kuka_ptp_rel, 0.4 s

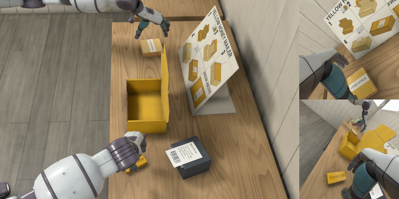R joints 54 68 -21 94 97 -63 -58, 707 -487 90, 20 -3 -98, 48 87 8, 60, tips 21 18 153, 30 98 155, 6 98 155. L joints 99 24 -63 65 41 -68 26, 1000 149 103, 3 16 -99, -99 15 0, 119, tips 22 12 152, 30 -128 154, 6 -129 154. Torso joints 407. Base. Camera 476 -1179 1197, 25 63 -74, 94 -35 2

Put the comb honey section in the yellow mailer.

R: PTP_REL {A1 14.25, A2 -9.39, A3 -7.51, A4 -11.80, A5 2.38, A6 -25.49, A7 -19.94}
L: PTP_REL {A1 0.11, A2 -0.21, A3 -0.18, A4 -0.90, A5 0.20, A6 0.56, A7 -0.38}
